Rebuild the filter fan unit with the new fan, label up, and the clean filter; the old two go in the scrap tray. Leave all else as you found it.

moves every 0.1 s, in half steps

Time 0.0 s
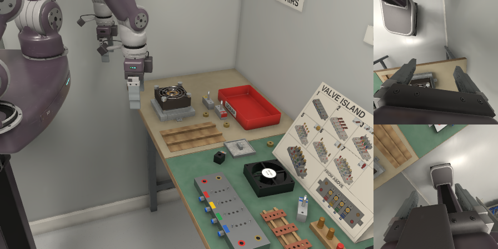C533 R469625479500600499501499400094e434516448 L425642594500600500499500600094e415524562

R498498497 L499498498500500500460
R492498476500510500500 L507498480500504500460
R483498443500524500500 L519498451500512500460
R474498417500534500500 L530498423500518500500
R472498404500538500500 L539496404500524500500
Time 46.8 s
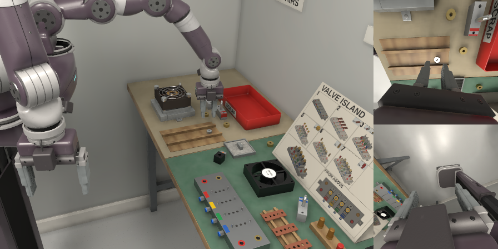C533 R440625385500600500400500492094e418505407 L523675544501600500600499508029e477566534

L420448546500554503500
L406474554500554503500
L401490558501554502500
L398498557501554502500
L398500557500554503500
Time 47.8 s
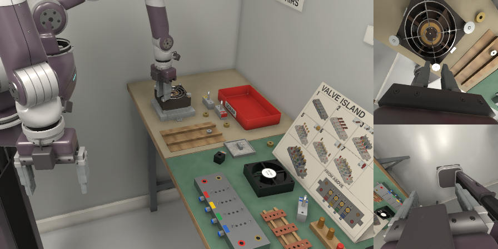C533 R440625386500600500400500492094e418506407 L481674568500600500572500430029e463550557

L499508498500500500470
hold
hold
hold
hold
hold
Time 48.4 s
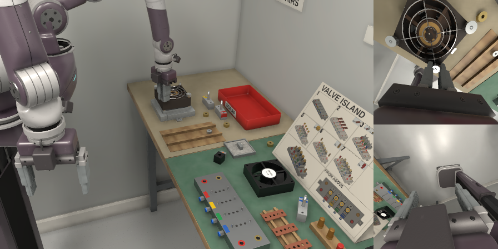C533 R440625385500600500400500492094e418505407 L482675568500600500572500430017e464552557

L496496498500452500500
L496496498500402500500
L496496498500384500500
L497496500500382500500
L497498500500382500500
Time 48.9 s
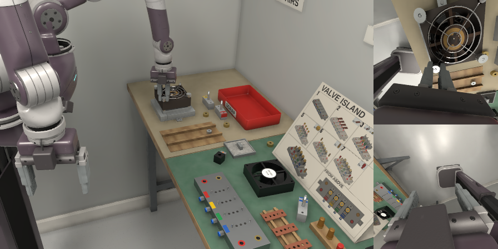C533 R440625385500600500400500492094e418505407 L482675568500600500600500504017e464551557

L497498500500382500500
L497498500500384500500
L497498500500384500500
L497498500500384500500
L497498500499382498500
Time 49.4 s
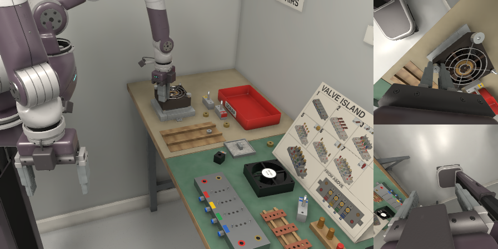C533 R440625385500600500400500492094e418506407 L482675568500600500541500591017e463552557

L497498500499382498500
L497498500500384500500
L497498500500384500500
L497498500500384500500
L497498500500384500500
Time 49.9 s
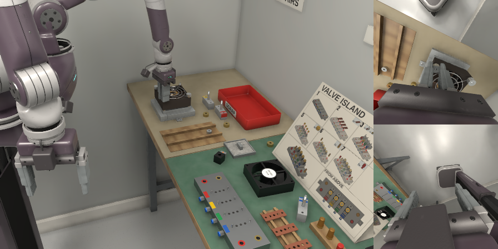C533 R440625385500600500400500492094e418505407 L482675568500600500436500577017e463552557

L497498500499384498500
L497498500499384498500
L497498500499384498500
Re498500501 L497498500499382498500e505498504
L497498500500382500500
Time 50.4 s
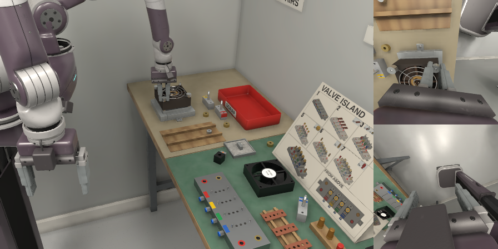C533 R440625385500600500400500492094e418506407 L482675568500600500403500476017e464551557

L497498500500384500500
L497498500499384498500
L496498501499384498500
L496498501500384500500
L496498501500384500500
